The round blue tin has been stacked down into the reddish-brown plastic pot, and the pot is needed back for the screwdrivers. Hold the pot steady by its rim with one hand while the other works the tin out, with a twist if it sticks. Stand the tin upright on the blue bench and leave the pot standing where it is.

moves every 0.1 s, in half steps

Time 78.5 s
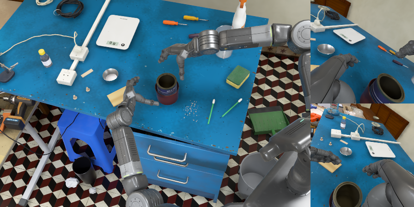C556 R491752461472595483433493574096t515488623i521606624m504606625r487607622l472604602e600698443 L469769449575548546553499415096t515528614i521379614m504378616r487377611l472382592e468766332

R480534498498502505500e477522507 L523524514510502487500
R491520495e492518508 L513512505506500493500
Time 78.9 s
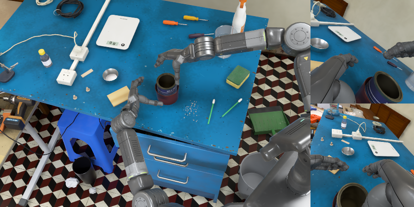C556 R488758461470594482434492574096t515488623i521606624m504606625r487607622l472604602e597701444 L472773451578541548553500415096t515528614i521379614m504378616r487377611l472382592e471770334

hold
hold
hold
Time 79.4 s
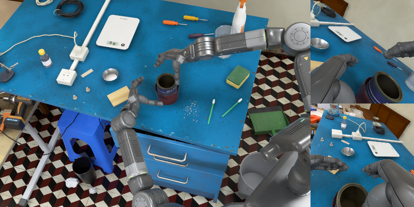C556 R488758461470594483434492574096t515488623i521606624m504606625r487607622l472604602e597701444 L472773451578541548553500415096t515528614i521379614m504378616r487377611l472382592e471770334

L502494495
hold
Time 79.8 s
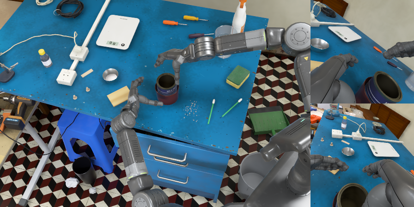C556 R488758461470594483434492574096t515488623i521606624m504606625r487607622l472604602e597701444 L472773451578541548553500415096t515528614i521379614m504378616r487377611l472382592e471770334

R492524492t500505502i500497501m500498500e490522508 L528516516t500491505i500509506m500505503r500509506l500505505
R492540492t500501500i500499500m500499500e488530512 L543526525t500490506i500506504m500506504r500505504l500506505
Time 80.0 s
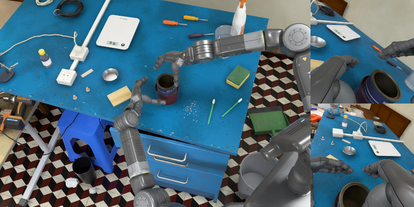C556 R487761460470594483434492574096t515490624i521604625m504605625r487606622l472603602e596702444 L475775453578541548553500415096t515523617i521384619m504382618r487383615l472387596e472771335

R495548493m500499500l500499501e488532512 L549530529i500507504m500505503r500505503l500504503
R498546494e489526509 L551528529t500499500m500505503r500504503
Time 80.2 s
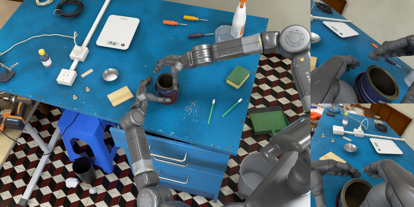C556 R486767460470594483434493574096t515489623i521604624m504605625r487606622l472603603e595706445 L481779457578541548553500415096t515518620i521387620m504385620r488385617l472390598e475772337

R498538496e490522506 L544520523t500502499
R499524498l500501500 L530512516t500501500
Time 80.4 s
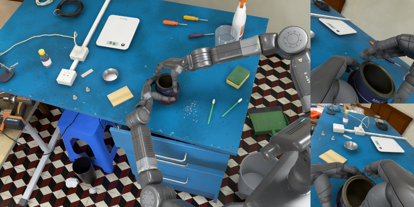C556 R486771460470594482434492574096t515489623i521605624m504605625r487606622l472602603e594708446 L485781460578541548553500415096t515520619i521389621m504388622r488387619l472391599e477773339

R501518497 L518508508t500501499m500499500
L510500502t500494501i500504501m500502501
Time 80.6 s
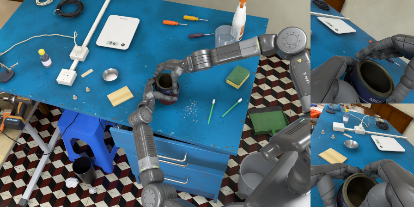C556 R486772460470594483434492574096t515489623i521605624m504605625r487606622l472602603e594709446 L487781461578541548553500415096t515519619i521389621m504387622r488387619l472391599e478774340

R500500496 Lt500498501i501500500m500501501
hold
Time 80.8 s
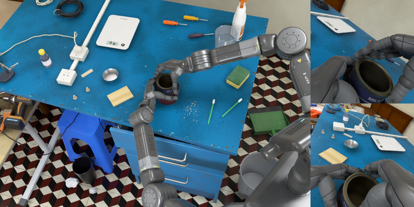C556 R486772460470594483434492574096t515489623i521605624m504605625r487606622l472602604e594709446 L487782461578541548553500415096t515517620i521390622m504389623r488387619l472391599e478774340

Li500498499
Rt500505501i500493501m500497500r500497500l500497501 Lt500499501i500501501m500503502r500504502l500503502
Rt500507501i500491501m500495500r500495500l500496502 Lt500496503i500504503m500505503r500507503l500505503
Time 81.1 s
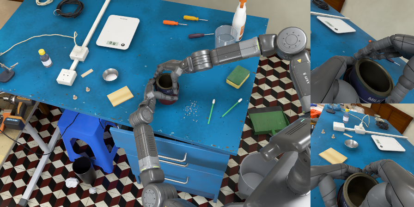C556 R486772460470594483434492574096t515490623i521603625m504604625r488605622l472601604e594709446 L487782461578541548553500415096t515517620i521389621m504389623r488388619l472391599e478774340

Rt500504501m500495500r500495500l500495502 Lt500495503m500506502l500504503
Rt500499501i500494500m500495500r500495500l500495502 Lt500494503i500501501m500506501r500505501l500503502
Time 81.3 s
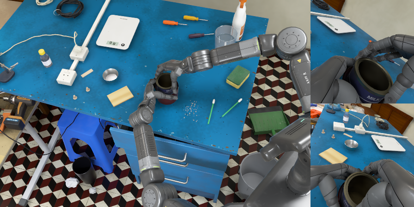C556 R486772460470594483434492574091t515493623i521596625m504601625r488601622l473596607e594709446 L487781461578541548553500415096t515515622i522390622m504393625r488393622l472395601e478774340

Ri500495500m500495500r500495500l500495502 Lt500498501m500505500r500505500l500502502
Ri500499500m500495500r500495500l499494501 Lm500505500r500505500l500503502
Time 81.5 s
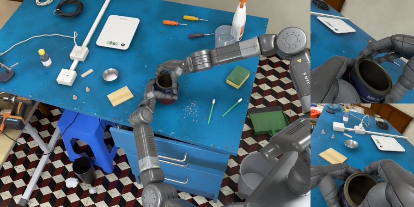C556 R486772460470594483434492574088t515492624i521594625m504598625r488598622l473590609e594709446 L487781461578541548553500415096t515515622i522388622m504396625r488397622l472396602e478774340

Ri500501500m500495500r500495500l499496500 Lt501488503i499509503m500502500l500504502
Rm500495500r500495500l500498500 Lt501471506i499516505m500505501
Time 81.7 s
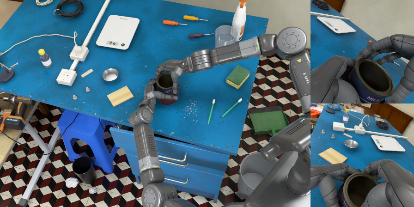C556 R486772460470594483434492574087t515492624i521594625m504594625r488595622l473585610e594709446 L487781461578541548553500415096t515514622i522390623m504397625r488399622l472399604e478774340

Rm500495500r500495500 Lt501456504i499523506m500509501
Rm500499500r500495500l499503498 Lt501454503i498525506m500511501
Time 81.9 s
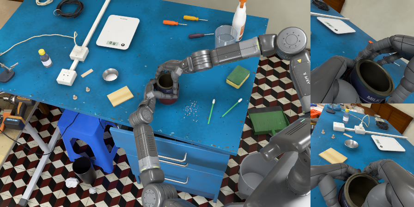C556 R486772460470594483434492574087t515491624i521594625m504593625r488591622l474583611e594709446 L487781461578540548553501415096t514508624i524394624m504397626r488399622l472400604e478774340

Rt500516503i500491501m500496500l499507498 Lt502455501i496526505m500517500r500507501l500501501
Rt501533503i500483501m500491500 Lt503457501l500503502
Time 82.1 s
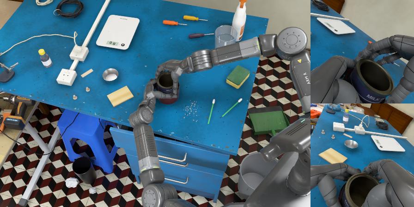C556 R486772460469594483434492574083t515495625i521593625m504593625r488589622l473584611e594709446 L487781460577540549553501415096t514507624i524394624m504397626r488399622l472400604e478774340

Rt502545499i499476499m500487499r500494500
Rt501538498i499477499m500486499r500493500
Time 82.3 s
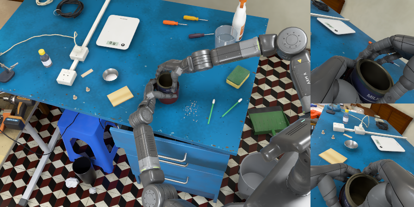C556 R486772460469594483434492574074t515503626i521591626m504593625r487589622l473587610e594709446 L487781460577540549553501415096t515507624i523394624m504397626r487400622l472402606e478774340

Rt501536497i499477499m501484498r500492500l499502499
R501500497500492500500r501492500 L501506497
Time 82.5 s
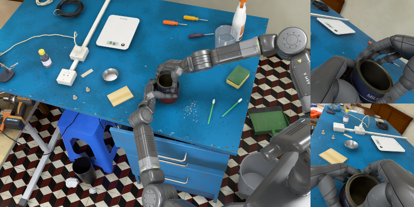C556 R486772460469594483434492574073t516504626i521590626m503592625r487589622l473587610e594709446 L487781461578540549553501415096t515507625i523394624m504397626r487400622l472403606e478774340

R501500497500484500500 L501508497
R501496497500478500500t497535497i499477499
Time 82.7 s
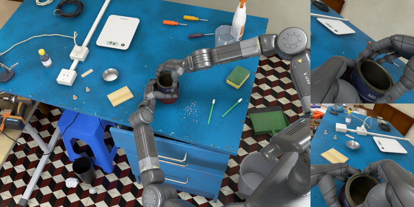C556 R486772460470594482430491571072t519504626i521590626m504592625r487588622l473585610e595709447 L487781460577540549553501415096t516507625i523394624m504397626r487400622l472403606e478774340

R499490498499474498500 L501510497
R498484496499474498500
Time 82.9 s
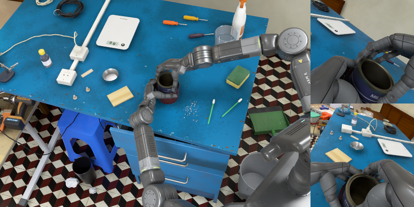C556 R486771460472594479424492564071t518504626i521589626m504592625r487588622l473585610e595711448 L487781461577540549553502415096t517507625i523394624m504397626r487400622l472403606e478774340

R498478496500478500500t495535497i500478499r501492500 Lt499457501i496526505m501518500r501507501
R501468497500484500500 L501510497
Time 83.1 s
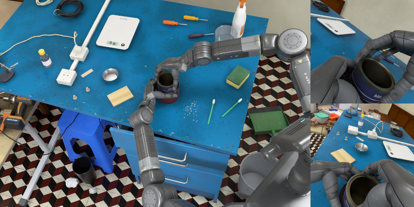C556 R486770460474594476419492558071t517504626i521589626m504592625r487588622l473585610e596713448 L487781461577540549553502415096t517507625i523394624m504398626r488400622l472403606e478774340

R502454499500488500500
R500440500 L501508497t497458501
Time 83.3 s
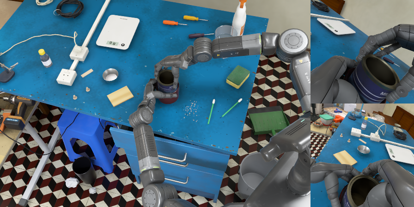C556 R486766460475594475416492554068t515504626i522585626m504591625r486589622l473585610e596713449 L487781461577540549553501415096t517506625i523394624m504398626r488400622l472403606e478774340

R499430498i498486499r502492499 L501506497497502499500
R499426498
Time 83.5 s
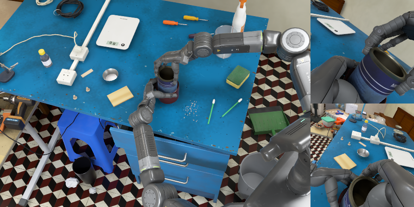C556 R486760460476594475416493554068t514504626i522584626m504590625r486589622l473585610e597711448 L487781461577540549553501415096t517507625i523394624m504398626r488401622l472403606e478774340

R501430497e500486496 L502506495
R501444497e497492497
